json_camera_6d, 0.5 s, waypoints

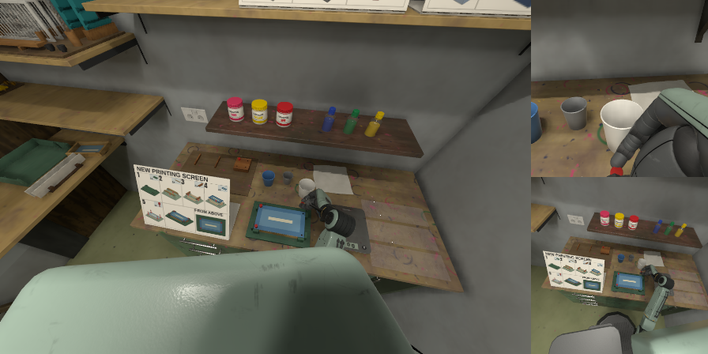R 170 117 797, -48 30 82, 54 -64 55, 0, tips 19 43 148, 21 71 150, 9 54 75, -13 52 67. Base. Head 86 52. Camera 811, 0 -62 -78
{"arm": {"position": [0.170, 0.117, 0.797], "rotation": [-0.688, -0.710, -0.147, 0.540, -0.637, 0.549], "gripper": 0.000, "thumb": [0.019, 0.043, 0.148], "index": [0.021, 0.071, 0.150], "middle": [0.009, 0.054, 0.075], "ring": [-0.013, 0.052, 0.067]}, "base": [0.000, 0.000, 0.000], "head": [1.499, 0.900]}

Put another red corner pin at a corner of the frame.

{"arm": {"position": [0.185, 0.142, 0.798], "rotation": [-0.676, -0.720, -0.158, 0.539, -0.629, 0.559], "gripper": 0.000, "thumb": [0.020, 0.052, 0.145], "index": [0.023, 0.063, 0.147], "middle": [0.009, 0.054, 0.076], "ring": [-0.013, 0.051, 0.067]}, "base": [0.000, 0.000, 0.001], "head": [1.497, 0.900]}
